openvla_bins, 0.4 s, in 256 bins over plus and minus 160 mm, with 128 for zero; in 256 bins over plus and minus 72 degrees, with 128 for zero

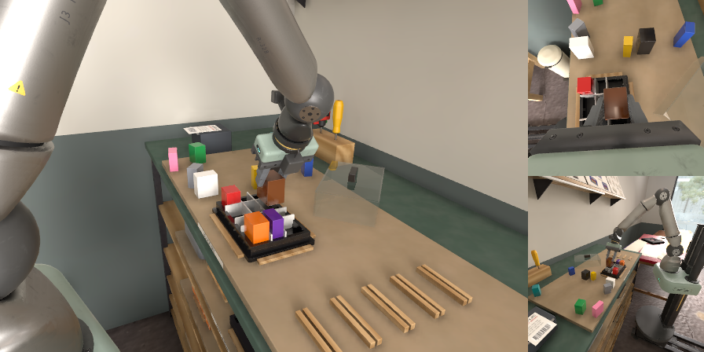R 15 4 723, -25 56 79, 90 -16 40, 39. Base. Camera 401, 1 -92 -39

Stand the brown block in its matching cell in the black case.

128 129 129 128 128 128 0 128 128 128
